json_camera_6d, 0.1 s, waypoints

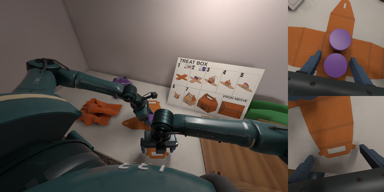R 58 232 451, 1 74 67, 100 -1 0, 110. L 41 124 567, 49 65 58, 0 67 -74, 68. Base. Camera 512, 0 -74 -67
{"right": {"position": [0.058, 0.232, 0.451], "rotation": [-0.008, -0.669, 0.744, 1.000, -0.012, 0.000], "gripper": 0.110}, "left": {"position": [0.041, 0.124, 0.567], "rotation": [0.870, -0.366, -0.330, 0.000, 0.670, -0.743], "gripper": 0.068}, "base": [0.000, 0.000, 0.000]}

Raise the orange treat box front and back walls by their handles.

{"right": {"position": [0.058, 0.231, 0.451], "rotation": [-0.008, -0.669, 0.744, 1.000, -0.012, -0.001], "gripper": 0.110}, "left": {"position": [0.040, 0.114, 0.559], "rotation": [0.877, -0.293, -0.381, -0.087, 0.684, -0.725], "gripper": 0.068}, "base": [0.000, 0.000, 0.000]}
